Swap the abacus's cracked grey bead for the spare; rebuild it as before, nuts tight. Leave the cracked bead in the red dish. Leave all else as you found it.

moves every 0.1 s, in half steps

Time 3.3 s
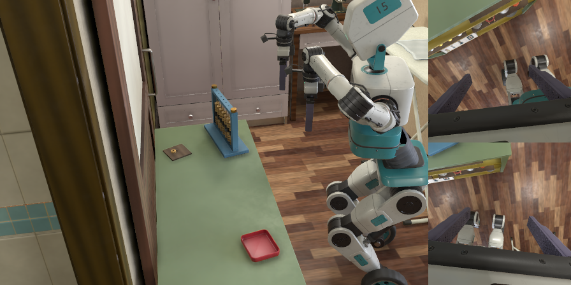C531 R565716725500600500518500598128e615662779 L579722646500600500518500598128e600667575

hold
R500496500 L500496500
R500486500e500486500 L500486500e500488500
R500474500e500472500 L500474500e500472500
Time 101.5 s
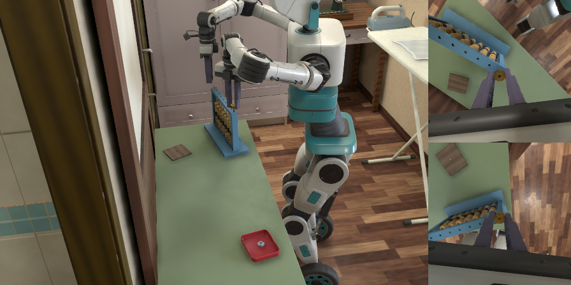C531 R485708720500600500504500600022e529645781 L508711664500600500585500447023e523640590

R516502503500414500500e502506511
R515502505500416500500
R513506505500428500500
R512510503500442500500
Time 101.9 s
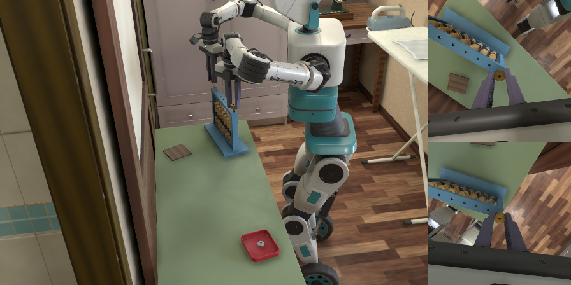C531 R488709721500600500448500586022e529647784 L508711664500600500585500447023e523640590

R506514501500466500500
R502516500500486500500
R502512500
hold
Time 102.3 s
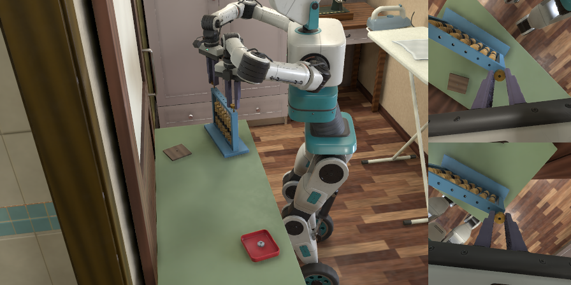C531 R489711721500600500439500579022e529649785 L508711664500600500585500447023e523640590

hold
hold
R500504500 L500504500
R500508500 L502506500
R500508502 L502508498
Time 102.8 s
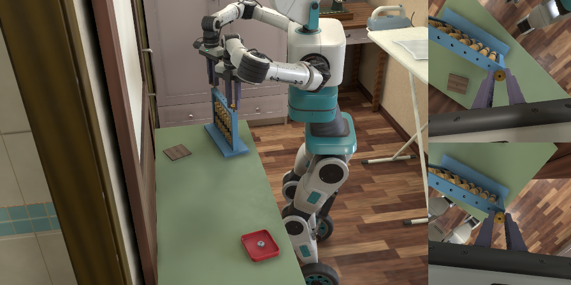C531 R489713721500600500439500579022e529649785 L508712664500600500585500447023e523640590

R500508500 L500510498
R500510500 L500510500
R500510500 L500510500
R500508500 L500510500
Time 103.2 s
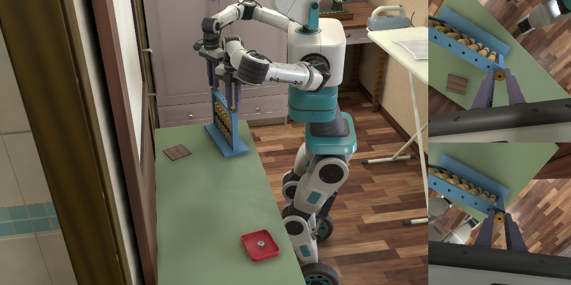C531 R489714721500600500439500579022e529650785 L508715664500600500585500447023e522641590

R500508500 L500508500
R500506500
R500502502 L500502500
hold
hold
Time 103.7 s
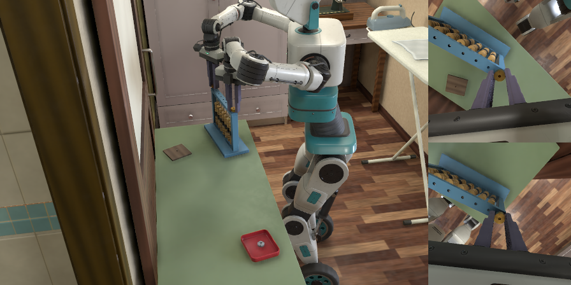C531 R489715721500600500439500579022e528651785 L508715664500600500585500447023e522641590

R500502502500544500500 L500502500500542500500
R500502502500588500500e504484499 L500502500500584500500
R500502502500602500500 L500502500500598500500
R500502502500604500500 L500502500500600500500e497512497
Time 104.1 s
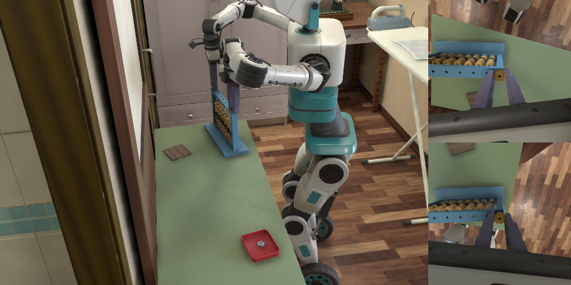C531 R489715721500600500497500600022e529648785 L508715664500600500540500408023e521644590

R500502502500606500500 L500502500500600500500
R500502502500604500500 L500502500500600500500
R500502502500604500500 L500502500500598500500
R500502502500604500500e505480495 L500502500500598500500e496512499
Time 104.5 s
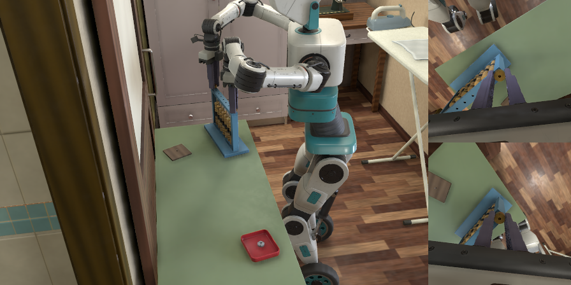C531 R489715721500600500569500572022e530646784 L508715664500600500466500406023e520647589

R500502502500604500500 L500502500500600500500
R500502502500604500500 L500502500500600500500
R500502502500606498500 L500502500500598500500e496514501
R500502502500606500500 L500502500500598500500
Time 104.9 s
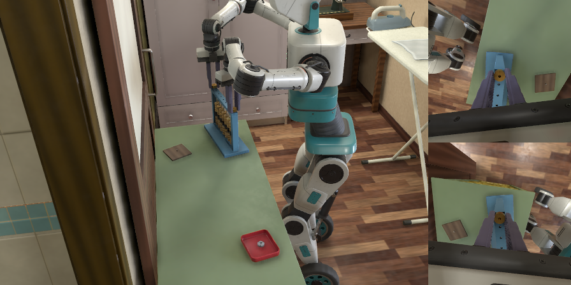C531 R489715721500600500600500501022e531642783 L508715664500600500411500455023e519650589

R500502502500604500500e508478494 L500502500500600500500
R500502502500604498500 L500502500500600500500e498508500
R500502502500604500500 L500502500500598500500
R500502502500604500500 L500502500500598500500
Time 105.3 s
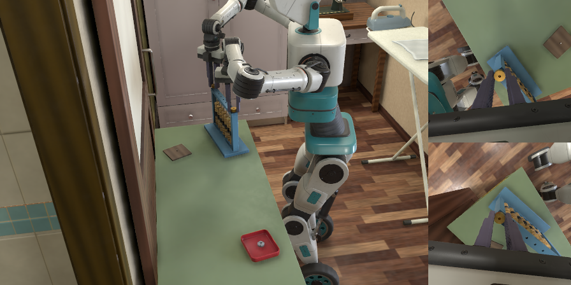C531 R489715721500600500571500429022e532637781 L508715664500600500404500529023e518652589

R500502502500604500500 L500502500500600500500
R500502502500604500500e508476490 L500502500500600500500e498510502
R500502502500604500500 L500502500500598500500
R500502502500604500500 L500504500500598500500
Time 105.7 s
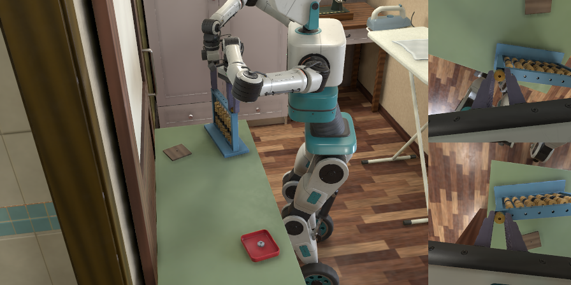C531 R489715721500600500499500400022e534632779 L508715664500600500450500587023e518655589

R500502502500604500500e509474486 L500504500500600500500
R500502502500604500500 L500504500500600500500
R500504502500602500500 L500504500500598500500e498510500
R500504502500602500500 L500504500500598500500
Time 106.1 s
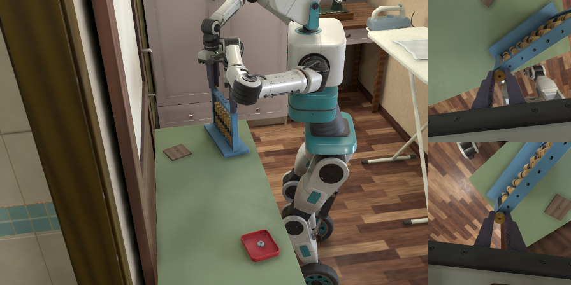C531 R489715721500600500428500431022e536627776 L508715664500600500524500597023e517657590

R500504502500604500500 L500504500500598500500
R500504502500604500500e514470474 L500504500500600500500e498508500
R500504502500604500500 L500504500500600500500
R500504502500596500511 L500504500500592500510
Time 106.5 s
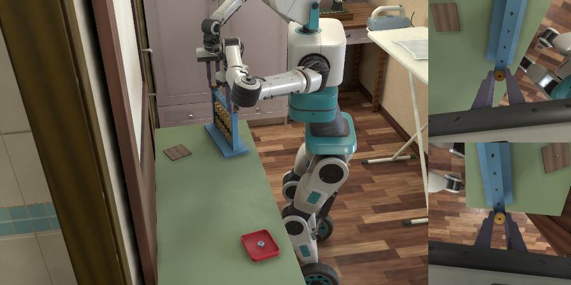C531 R489715721500600499400500502022e539621771 L508715664500600500584500555023e516659590

R500504502500560500500 L500504500500556500500
L500504500500520500500
hold
R500500500500500500500
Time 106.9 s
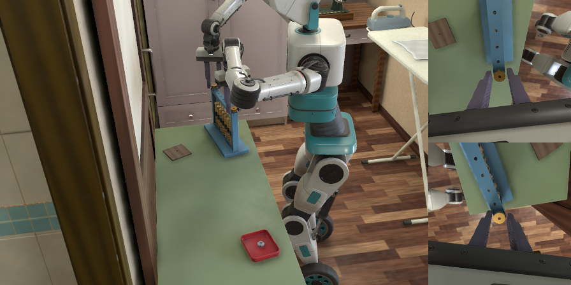C531 R489716721500600500402500520033e540620769 L508716664500600500592500539033e516661590

hold
hold
hold
R500500498500456500500 L500500500500456500500
R500500498500412500500 L500498500500412500500e505484497
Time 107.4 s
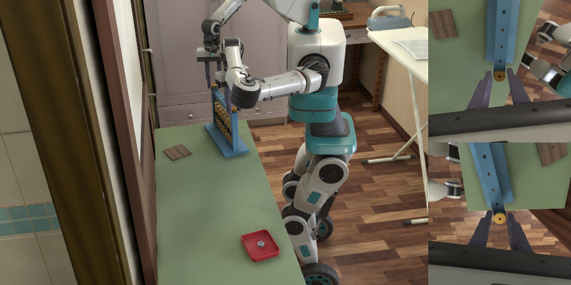C531 R489716721500600500400500497033e539620770 L509716664500600500580500560033e516660590

R500500502500398500500 L500498500500398500500
R500500502500398500500 L500500500500398500500
R500500500500398500500 L500500500500398500500
R500500500500398500500 L500500500500398500500
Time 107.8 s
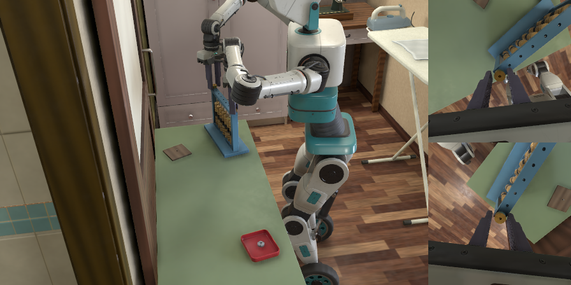C531 R489716721500600500432500427033e536627776 L508716664500600500514500599033e517658590

R500500500500398500500e491518514 L500500500500398500500e504486499
R500500500500398500500 L500500500500398500500
R500500498500398500500 L500500500500398500500
R498502500500398500500 L500500500500398500500e504486499
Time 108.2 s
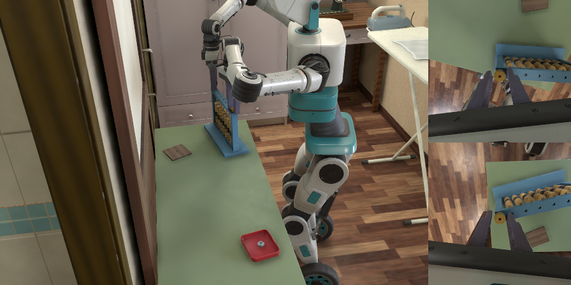C531 R489716721500600500503500400033e534632779 L508716664500600500440500580033e517655590

R500500500500398500500 L500500500500398500500
R500500500498398500500 L500498500500398500500
R500500500498398500500e495518511 L500500500500398500500
R500500500500398500500 L500500500500398500500
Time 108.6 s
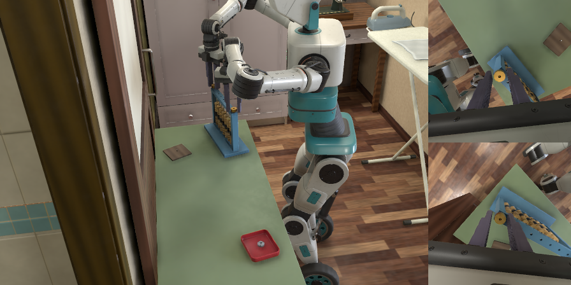C531 R489716721500600500573500432033e532637781 L508716664500600500401500515033e518653590

R500500500500398500500 L500500500502398500500e507484497
R500500500500398500500 L500500500500398500500
R500500500500398500500 L500500500500398500500
R500502500500398500500 L500500500500398502500
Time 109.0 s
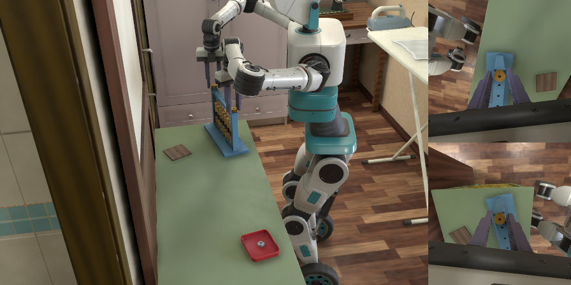C531 R489716721500600500600500503033e531641783 L508716664500600500420500440033e519650589

R500500500500398500500 L500498500500398500500e506482501
R500500500500398500500 L500498500500398500500
R500500500500398500500e497512503 L500500500500398500500
R500500500500398500500 L500500500500398500500
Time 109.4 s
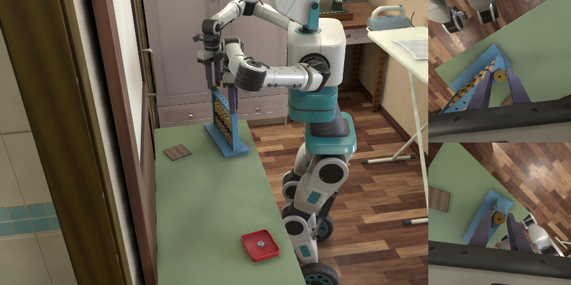C531 R489715721500600500568500573033e530645784 L508715664500600500485500401033e520646589

R500500500500398500500 L500500500500398500500
R500500500500398500500 L500500500500398500500e508480502
R500500500500398500500 L500500500500398500500
R500500500500398500500e498506500 L500498500500398500500
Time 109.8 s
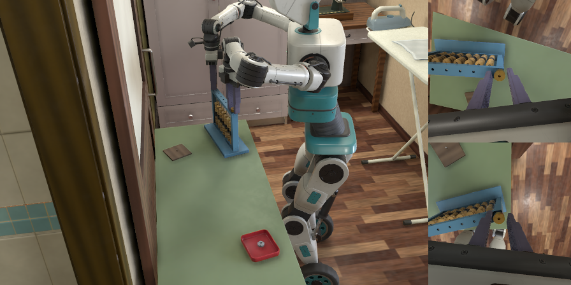C531 R489715721500600500497500600033e529649785 L508715664500600500559500420033e522643590

R500500500500398500500 L500500500500398500500
R500500498500406500500 L500500500500404500500
R500500500500442500500 L500500500500440500500
R500500500500480500500
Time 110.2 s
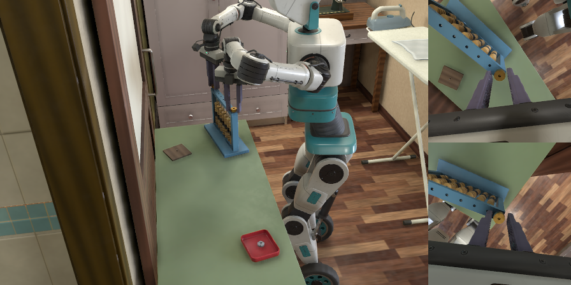C531 R489715721500600500445500583033e529651785 L508715664500600500593500464033e523641590

hold
R500500500500500500467 L500500500500500500467
hold
hold
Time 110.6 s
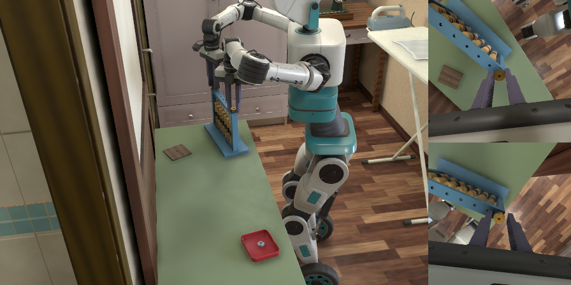C531 R489715721500600500444500583030e529651785 L508715664500600500593500464024e523640590

hold
hold
hold
R500500502502508500500 L500500500500508500500
R500500502502546500500 L500500500500544500500
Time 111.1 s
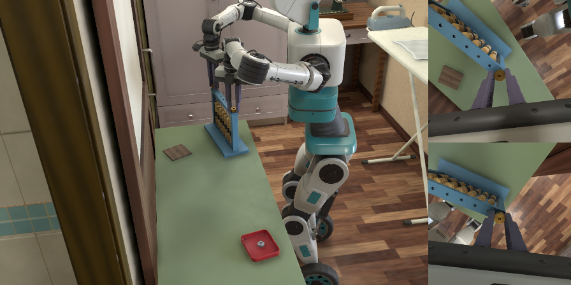C531 R489715721500600500446500584022e529651785 L508715664500600500592500462023e522641590

R500500502500588500500 L500500500500584500500e496510499
R500500502502604500500 L500500500500600500500
R500500502502608500500 L500500500500604500500
R500500502500608500500e505480497 L500500500500604500500
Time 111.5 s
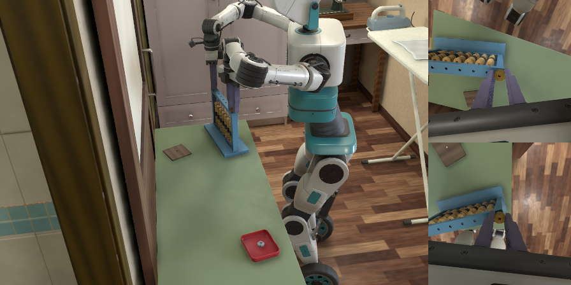C531 R489715721500600500517500599022e529648785 L508715664500600500545500411023e521644590

R500500502500608500500 L500500500500604500500
R500500502500608500500 L500500500500604500500e496510499
R500500502500608498500 L500500500500604500500
R500500502500608498500 L500500500500604500500
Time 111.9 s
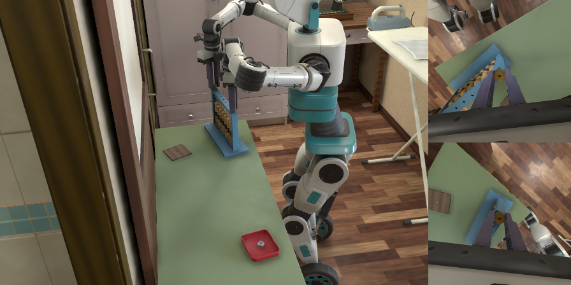C531 R489715721500600500584500555022e530644784 L508715664500600500467500405023e520647589

R500500502500608500500e506478493 L500500498500602500500
R500500502500608498500 L500500498500602500500
R500500502500608498500 L500500498500604500500e498508500
R500500502500608500500 L500500498500604500500
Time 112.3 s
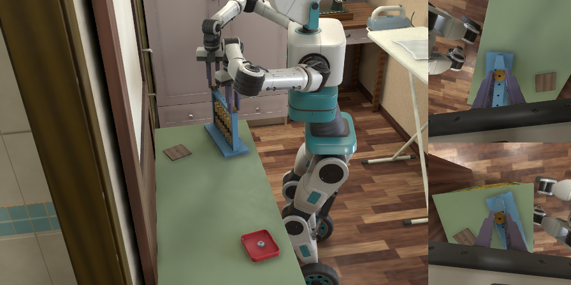C531 R489716721500600500597500475022e531640783 L508715664500600500410500457023e519650589

R500502502500606500500 L500500498500604500500
R500502502500606498500e508476490 L500500498500604500500
R500502502500608498500 L500500498500604500500
R500502502500608500500 L500500498500604500500e498508500
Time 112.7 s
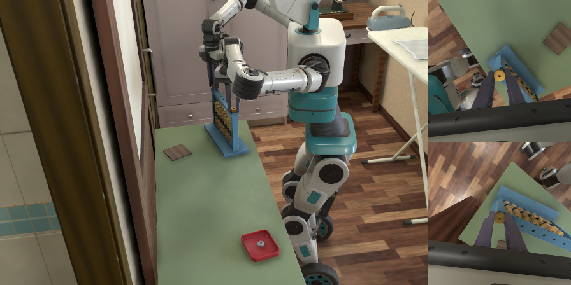C531 R489716721500600500548500412022e533635781 L508715664500600500406500534023e518653589

R500502502500608500500 L500500498500604500500
R500502502500608500500 L500500498500604500500
R500502502500608500500 L498500498500604500500
R500502502500608500500e512472484 L498500500500604500500e498508500
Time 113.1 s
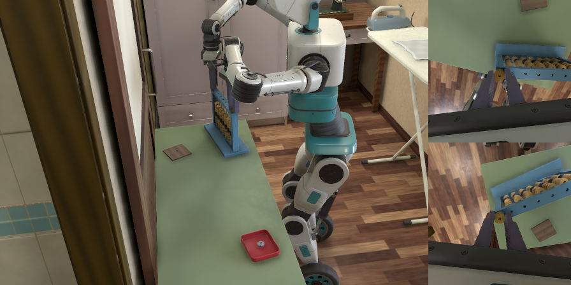C531 R489716721500600500468500405022e535631778 L509715664500600500459500591023e517656590

R500502502500608500500 L498500500500604500500
R500502502500608500500 L498500500500604500500
R500502502500608500500 L498500500500602500500
R500502502500608500500 L498500500500602500500e501504496
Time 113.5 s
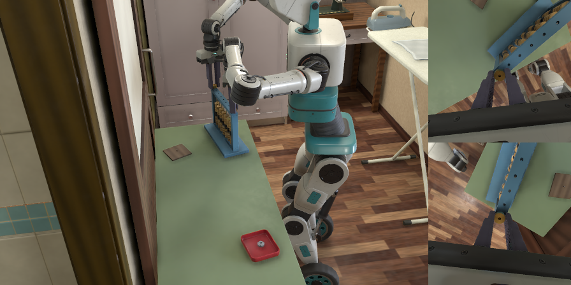C531 R489716721500600500409500460022e537625774 L509715664500600500536500593023e516658590

R500502502500606500500 L500500500500604500500
R500502502500606500500e515470469 L500500500500604500500
R500502502500600500511 L500500500500598500510
R500502502500562500500 L500500500500560500500
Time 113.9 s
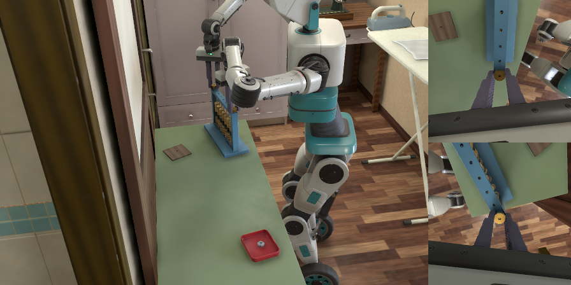C531 R489716721500600500407500537022e540619768 L508715664500600500591500541023e516660590

R500502502500522500500 L500500500500520500500
hold
hold
hold
hold
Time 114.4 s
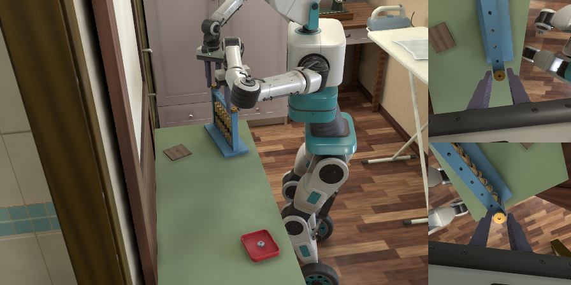C531 R489716721500600500411500546033e541618767 L508715664500600500595500533033e516660590

R500500500500456500500 L500500500500456500500
R500500500500412500500 L500500500500412500500
R500500500500398500500 L500500502500400500500e503488497
R500500500500398500500 L500500500500398500500
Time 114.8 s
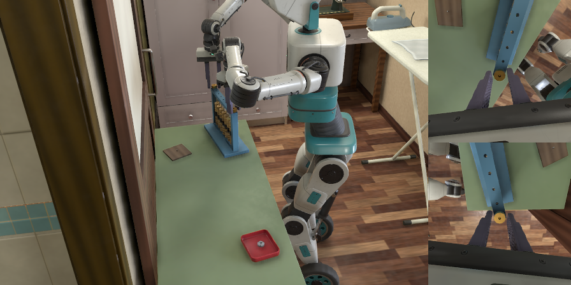C531 R489716721500600500400500495033e538622771 L508716664500600500566500575033e516659590

R500500500500398500500 L500500500500398500500
R500500500500398500500 L500500500500398500500e503490497
R500500500500398500500 L500502500500398500500
R500500500500398500500 L500500500502398500500e507484497
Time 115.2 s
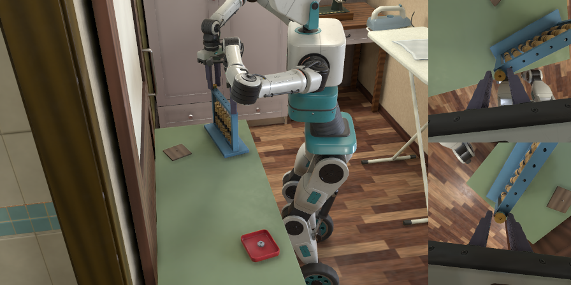C531 R489716721500600500433500426033e536628776 L508716664500600499493501600033e517657590

R500500500500398500500 L500500500502398500500
R500500500500398500500 L500500500500398500500
R500500500500398500500e493518511 L500500500500398500500
R498500500500398500500 L500500500500398500500
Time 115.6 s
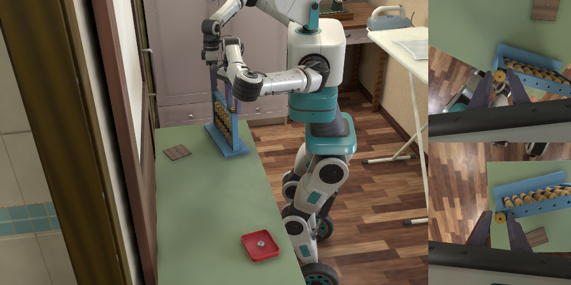C531 R489716721500600500505500400033e534633779 L508716664500600500425500566033e518654589

R500500498500398500500 L500500500500398500500e504486499
R500500500500398500500 L500500500500398500500
R500500502500398500500 L500498500500398500500
R500500500498398500500e496516509 L500500500500398500500
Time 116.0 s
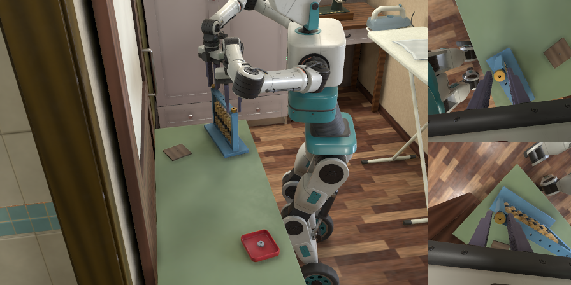C531 R489716721500600501574500433033e532638782 L508716664500600500400500493033e518652589

R500500500498398500500 L500500500500398500500
R500500500500398500500 L500500500500398500500e506482499
R500500500500398500500 L500500502500398500500
R500500500500398500500 L500500500500398500500
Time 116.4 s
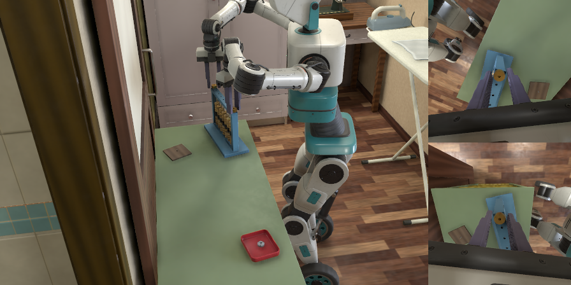C531 R489716721500600500600500505033e531642783 L508716664501600500434500425033e519648590

R500500500500398500500 L500500500500398502500
R500500500500398500500e495512503 L500500500500398502500e506482499
R500500500500398500500 L500500500500398500500
R500500500500398500500 L500500500500398500500
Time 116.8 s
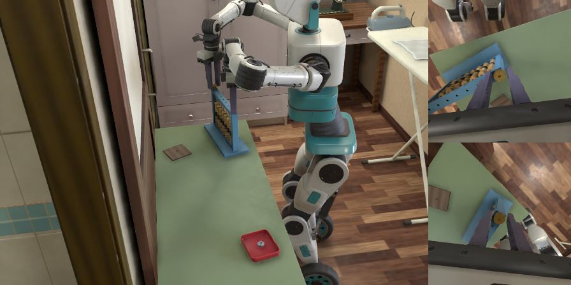C531 R489715721500600500567500574033e530646784 L508716664500600500507500400033e520645590

R500500500500398500500 L500500500500398500500
R500500500500398500500 L500500500500398500500e508480502
R500500498500398500500e500506502 L500500500500398500500
R500500500500406500500 L500498500500404500500
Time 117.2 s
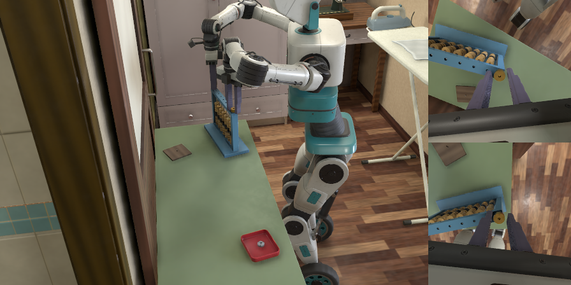C531 R489715721500600500495500600033e529649785 L508716664500600500575500434033e522642590

R500500500500442500500 L500500500500440500500
R500502500500480500500 L500502500500480500500
R500500500 L500500500
R500500500500500500467 L500498500500500500467
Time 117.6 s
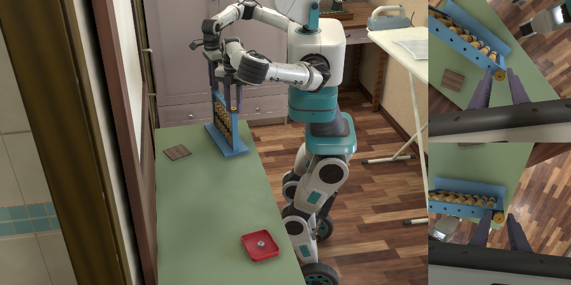C531 R489716721500600500469500595033e529650785 L508716664500600500590500457033e522641590

hold
L500500500
hold
hold
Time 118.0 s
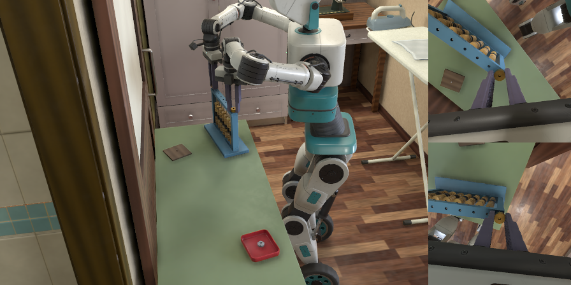C531 R489716721500600499469501595022e529650785 L508715664500600500590500457024e522641590

hold
R500500502502508500500 L500500500500508500500
R500500502502544500500 L500500500500544500500
R500500502502584500500 L500502500500584500500
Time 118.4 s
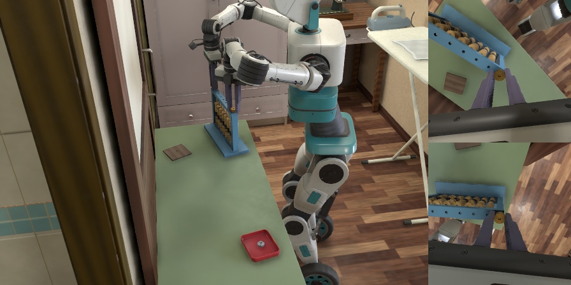C531 R489716721500600499483501599022e529650785 L508715664500600500583500444023e522642590

R500500502502600500500 L500502500500600500500
R500500502502602500500e503482495 L500502500500602500500
R500500502502604500500 L500502500500602500500
R500500502502604498500 L500502500500602500500e496510499
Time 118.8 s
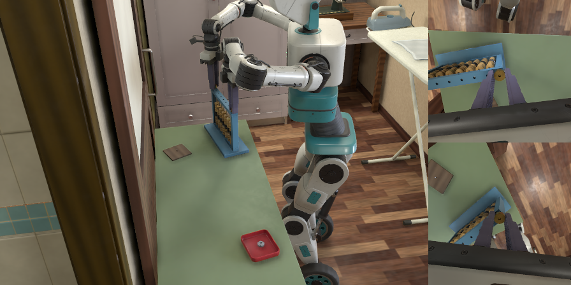C531 R489716721500600499557501582022e530647785 L508716664500600500520500402023e520646590

R500500502500604498500 L500502500500602500500
R500500502500604500500 L500502500500602500500
R500500502500602498500e506478493 L500502498500602500500
R500500502500602498500 L500502498500602500500
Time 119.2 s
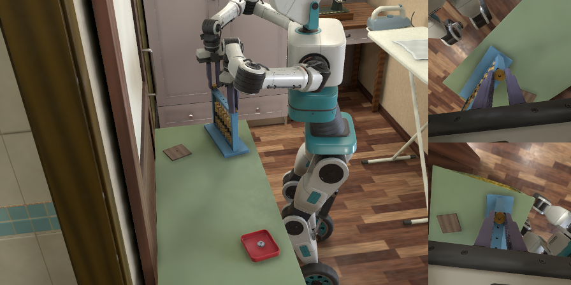C531 R489716721500600500598500517022e531643784 L508716664500600500445500416023e519648589

R500500502500604498500 L500502498500602500500e498508500
R500500502500604498500 L500502498500602500500
R500500502500604498500 L500502498500604500500
R500500502500604498500 L500502498500604500500
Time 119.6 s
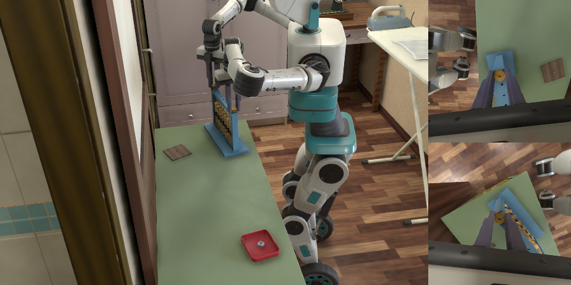C531 R489716721499600500581500442022e532639782 L508716664500600500402500480023e519651589

R500500502500602498500e508476490 L500502498500602500500
R500500502500602498500 L500502498500602500500e498510502
R500500502500604498500 L500502498500602500500
R500500502500604500500 L500502498500602500500
